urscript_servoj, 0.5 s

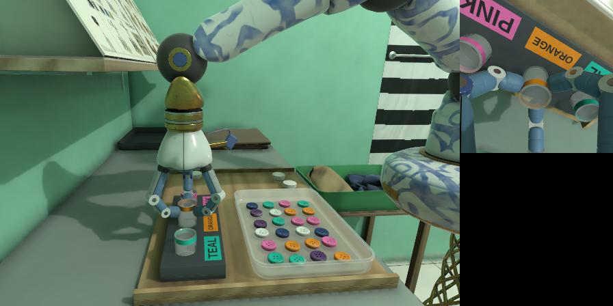R joints -25 59 -21 63 20 62 -92, 641 152 852, 0 0 -100, -10 100 0, 27, tips 0 -23 132, 19 10 132, -18 10 132. Torso joints 524. Base. Camera 570 592 1092, 0 -96 -28, -100 0 2
servoj([-0.4429, 1.0297, -0.3686, 1.0988, 0.3551, 1.0742, -1.5987])
rq_move(207)
set_thumb([0.000, -0.023, 0.132])
set_index([0.019, 0.010, 0.132])
set_middle([-0.018, 0.010, 0.132])
set_torso([0.524])
set_base([0.000, 0.000, 0.0000])

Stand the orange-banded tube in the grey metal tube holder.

servoj([-0.4397, 1.0510, -0.3600, 1.1017, 0.3569, 1.0479, -1.5997])
rq_move(204)
set_thumb([0.000, -0.024, 0.132])
set_middle([-0.019, 0.010, 0.132])
set_base([0.000, 0.000, -0.0001])
